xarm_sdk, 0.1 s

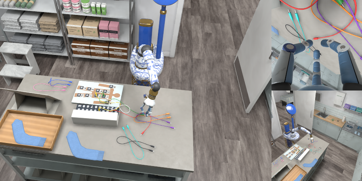R 706 84 131, 42 -23 -88, 3 97 -24, 24, tips 0 -20 147, 18 10 147, -17 10 147. Base. Camera 1872 105 1796, -64 -6 -76, -11 99 1
arm.set_servo_cartesian([706.0, 83.5, 131.4, -164.7, 24.8, -175.3])
arm.set_gripper_position(143)
arm.move_thumb(0.0, -19.8, 147.0)
arm.move_index(17.6, 10.1, 146.7)
arm.move_middle(-17.2, 9.7, 147.0)
base.move(0.0, 0.0, 0.0)

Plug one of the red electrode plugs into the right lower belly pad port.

arm.set_servo_cartesian([729.8, 94.0, 120.6, -153.3, 21.5, -155.7])
arm.move_index(17.6, 10.2, 146.6)
arm.move_middle(-16.8, 9.6, 147.1)
base.move(0.2, 0.0, 0.0)
